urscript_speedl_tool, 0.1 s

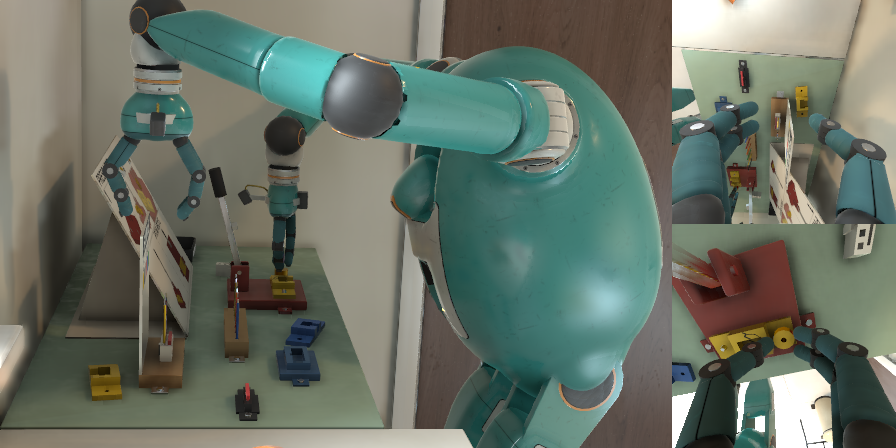R -77 504 1879, 1 100 0, 8 -1 100, 21, tips 0 -20 145, 12 18 146, -12 18 146. L -219 288 1315, -1 100 1, -99 -1 -13, 56, tips 0 37 145, 12 -36 146, -12 -36 146. Base. Camera 566, 1 22 97, 100 -5 0

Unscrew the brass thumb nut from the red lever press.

speedl(in_tool([0.000, 0.000, 0.000, 0.00, 0.00, 0.00]), a=5) # right
rq_move(216) # right
set_thumb([0.000, 0.013, -0.003]) # right
set_index([0.000, -0.021, 0.002]) # right
set_middle([0.000, -0.022, 0.007]) # right
speedl(in_tool([0.000, 0.000, 0.000, 0.00, 0.00, 0.00]), a=5) # left
rq_move(140) # left
set_thumb([0.000, 0.000, 0.000]) # left
set_index([0.000, 0.000, 0.000]) # left
set_middle([0.000, 0.000, 0.000]) # left
set_base([0.000, 0.000, 0.00])
